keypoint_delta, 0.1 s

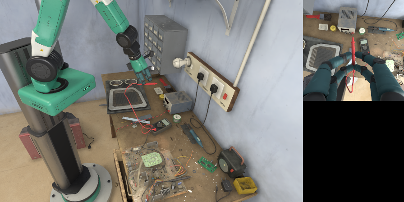R -8 478 801, 32 93 18, 46 1 -89, 6, tips 18 -11 147, 18 11 147, -18 7 145, -18 -7 145. Camera 779, 3 61 80, 100 -5 0

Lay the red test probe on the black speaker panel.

R494509533488499515500499512t500500500i500500500m500486493r500514493
